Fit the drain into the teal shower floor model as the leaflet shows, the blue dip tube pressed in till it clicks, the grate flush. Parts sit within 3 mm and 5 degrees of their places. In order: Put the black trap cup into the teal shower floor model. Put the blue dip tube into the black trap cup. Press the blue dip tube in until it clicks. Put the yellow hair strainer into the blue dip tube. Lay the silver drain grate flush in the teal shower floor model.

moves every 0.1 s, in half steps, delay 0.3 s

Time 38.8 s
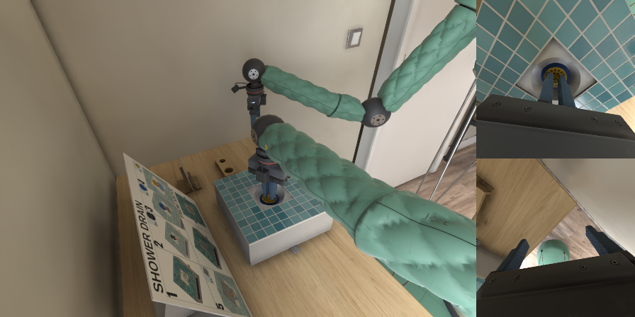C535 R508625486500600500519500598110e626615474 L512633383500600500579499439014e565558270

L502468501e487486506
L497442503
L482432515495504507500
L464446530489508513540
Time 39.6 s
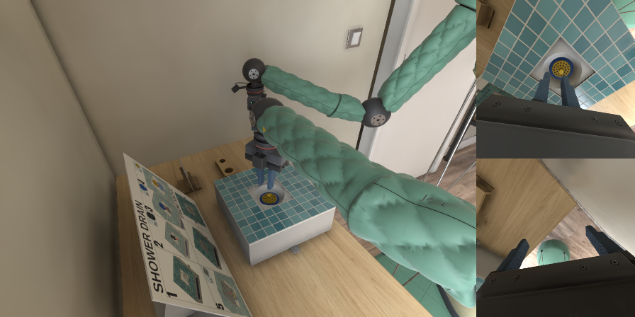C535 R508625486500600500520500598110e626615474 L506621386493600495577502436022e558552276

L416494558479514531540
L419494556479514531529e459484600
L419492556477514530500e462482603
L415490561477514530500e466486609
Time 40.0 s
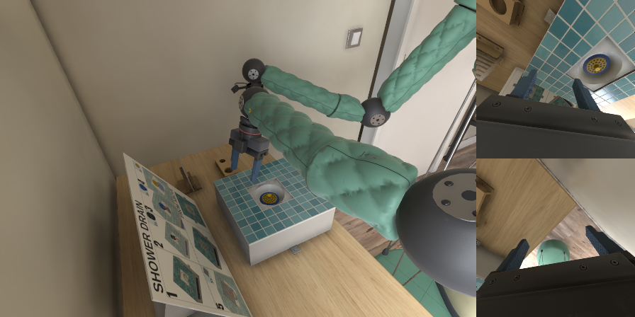C535 R508626486500600500519500598110e626615474 L488620398473594481570506429091e549550294

L420494559479514529500e471488607
L418494558479514531500
L425500552477514530500
L432508548477514530500
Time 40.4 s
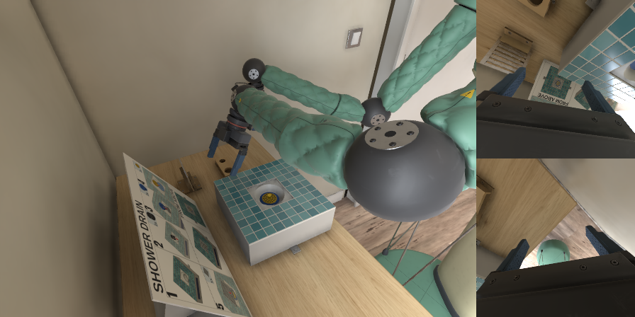C535 R508625486500600500519500598110e626615474 L473619408455585472562507422110e543547308

L446522540479514529500
L455532533479516531500
L465548522477516530500
L476556515477514528500
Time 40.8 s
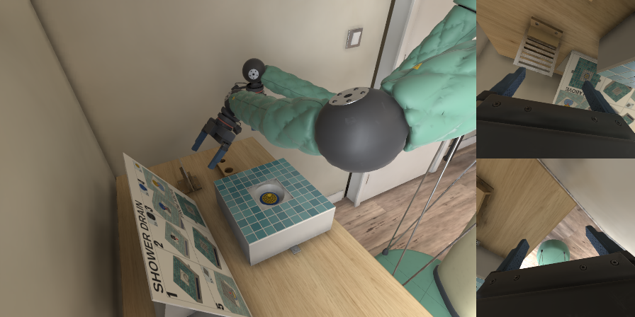C535 R508626486500600500519500598110e626616474 L457620419436569465553506416110e540544327

L487556508483512524500
L496546505488510517500
L500526500
L504508499499502504500
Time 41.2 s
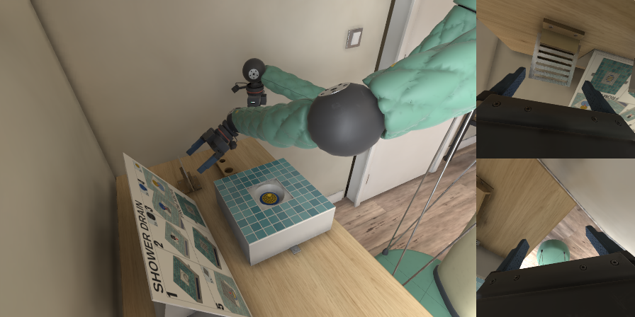C535 R508625486500600500519500598110e627616474 L448629425421548462544502410110e541549341

L502498494
hold
hold
hold
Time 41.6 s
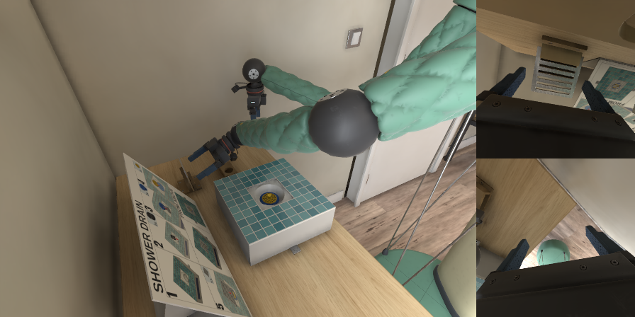C535 R508625486500600500519500598110e627616474 L447636426415539464539500408110e543553345

L501498496
L502498494
hold
hold
hold
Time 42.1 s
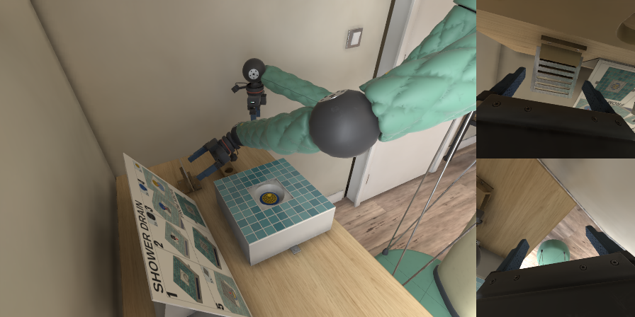C535 R508626486500600500519500598110e626616474 L447636425415539464539500408110e543553345

L490504492
L477510488
L475510487
L480506491e507506530
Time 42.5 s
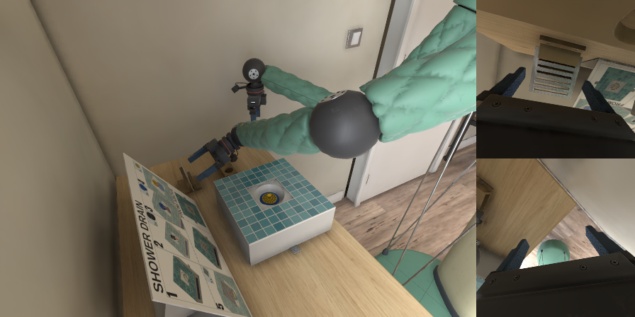C535 R508625486500600500519500598110e626616474 L447636425415539464539500408110e543553345

L490502492
L495498496
hold
L503496499500500500482
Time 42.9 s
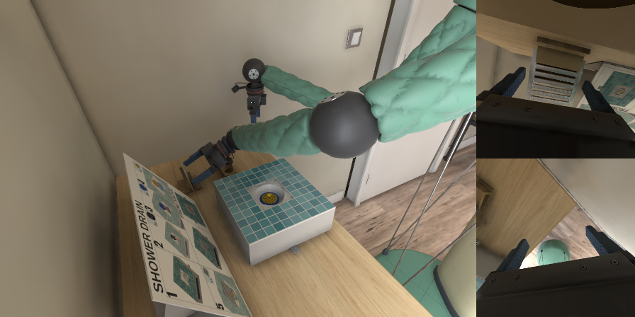C535 R508626486500600500519500598110e626616474 L442639423415539464540500408110e543553347

hold
hold
hold
hold
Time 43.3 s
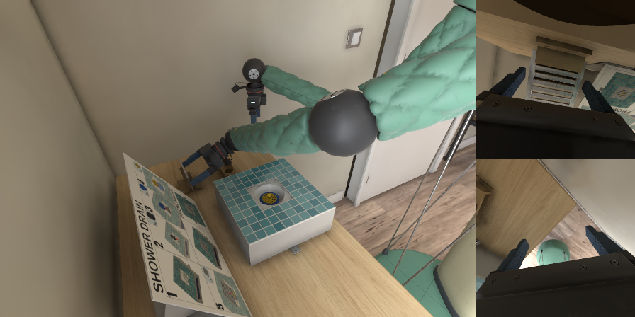C535 R508625486500600500519500598110e626616474 L441639423415539464540500408110e543553347

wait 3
L499468496
L494434494
L488402492
L493388489501500498500
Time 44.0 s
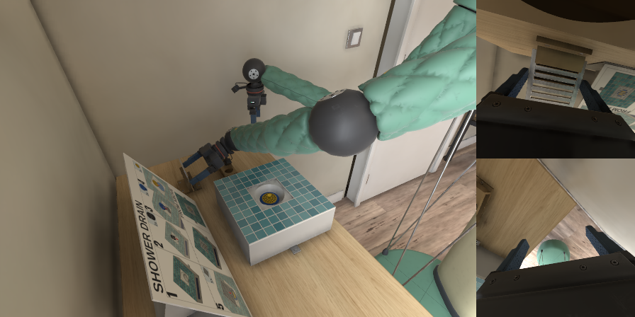C535 R508626486500600500519500598110e626616474 L442637423415539464539500408099e543553346

L506384483505500491500e476438460
L519392475507500486500
L542418466510500476500
L563450460513500469500
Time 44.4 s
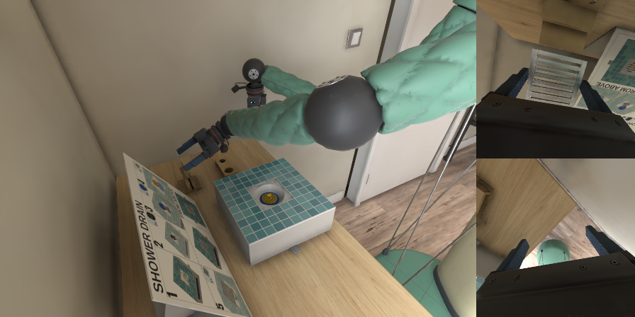C535 R508626486500600500519500598110e627616474 L440619421416541464539500408099e539545339

L574478458516500465500
L578494459517500464500
L580504460517500464500
L580506460517500464500e516506436
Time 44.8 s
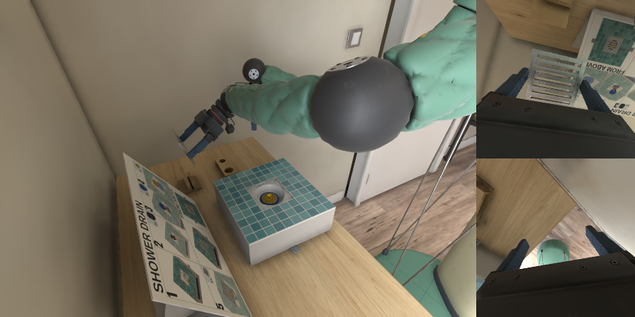C535 R508625486500600500519500598110e627616474 L449605414425558468539500408099e536533322

L581504463516500465500e517506438
L581502463516502465500e519508441
L581504463517502464500e523514440
L580504464517500464500e523514447
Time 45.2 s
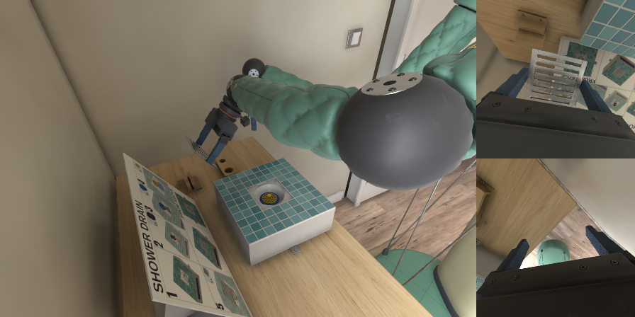C535 R508625486500600500519500598110e626616474 L465606406443579477539502408099e539533305

L583510463515500463500e524514449
L580512464515500463500e525518452
L578516464517500464500e528520450
L578524464517500464500e528522455
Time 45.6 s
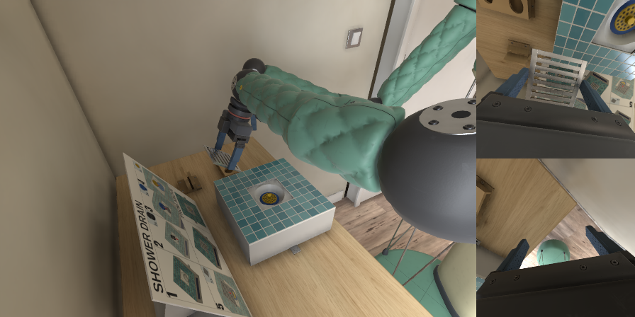C535 R508625486500600500519500598110e626615474 L481607398464593488539503408099e544534290

L573528466517500464500
L575532467517500464500
L571532467516500465500
L566532470513500469500
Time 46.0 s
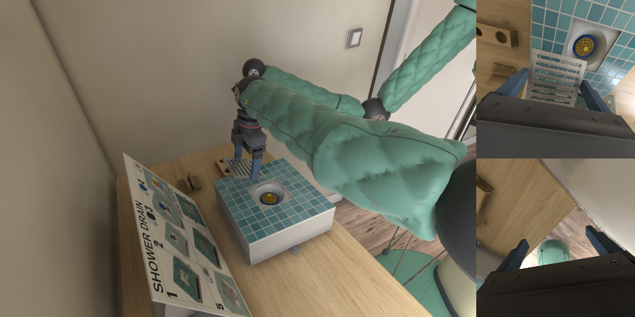C535 R508625486500600500519500598110e626616474 L497611390489599499539503408099e551537277

L545536480510500478500
L527540488505500487500
L511528498
L504508501
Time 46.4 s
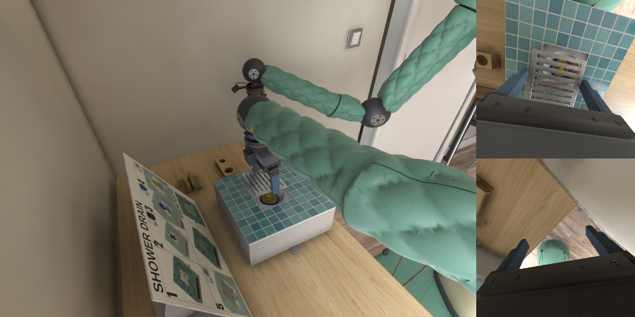C535 R508625486500600500520500598110e626616474 L510619384512599509540504408099e558541267

hold
hold
hold
hold
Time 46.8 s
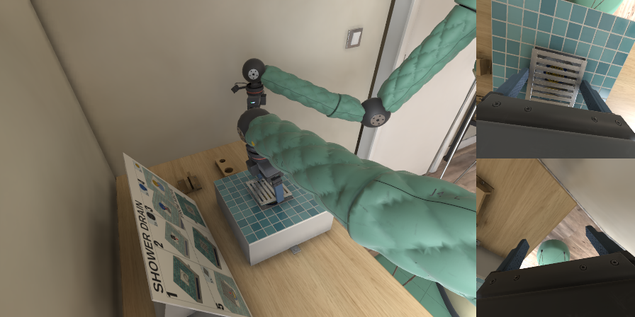C535 R508625486500600500519500598110e626616474 L512624383516598511540504408099e560545266

L503494503
L504494506
hold
hold
